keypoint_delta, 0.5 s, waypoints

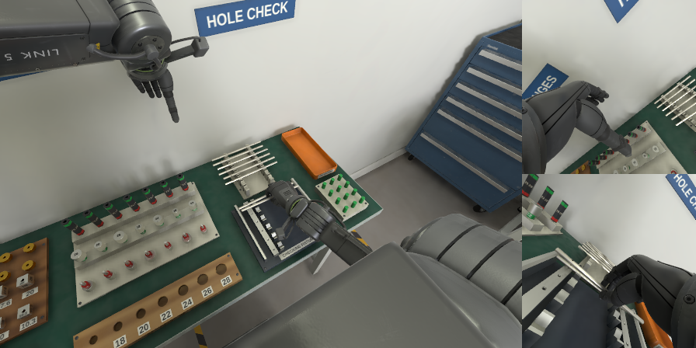R 33 598 381, -23 89 39, -44 -45 78, 4, tips 13 31 105, 20 48 105, 5 48 105, -8 34 52, -18 33 47. L -188 279 402, 0 100 0, 48 0 -88, 81, tips 13 10 103, 18 -89 104, 3 -90 105, -11 -90 102, -24 -88 86. Base. Head -29 52. Camera 1477, 0 78 62, 100 0 0

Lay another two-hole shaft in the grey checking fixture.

R504506494498498503502502496t500504499i500498499m500498499r500500500l501500501 L500501501 B500500500
